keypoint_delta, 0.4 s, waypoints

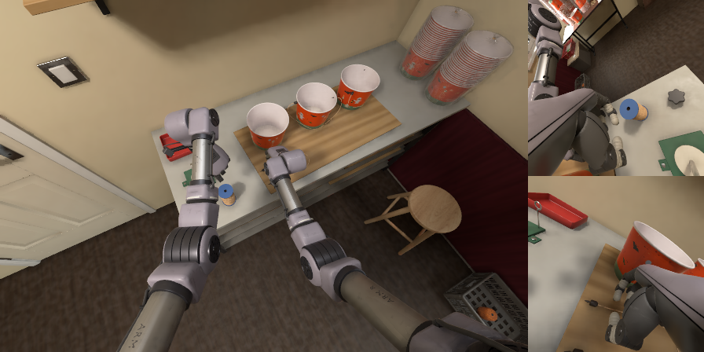R 34 814 425, -9 99 -5, -29 2 96, 9, tips 16 30 109, 22 63 109, 5 43 74, -11 40 66, -27 38 59. L -171 675 341, -9 94 32, -67 -30 68, 9, tips 15 -29 108, 22 -63 109, 5 -43 74, -11 -40 66, -27 -38 59. Base. Camera 859, 0 91 42, 100 0 0

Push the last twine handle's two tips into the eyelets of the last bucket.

R473519499499501501502501493t500504500i500495500m500500500r500500500l500501500 L500500500502501497496499503t500500499i500500500m500500499r500500500l500500500
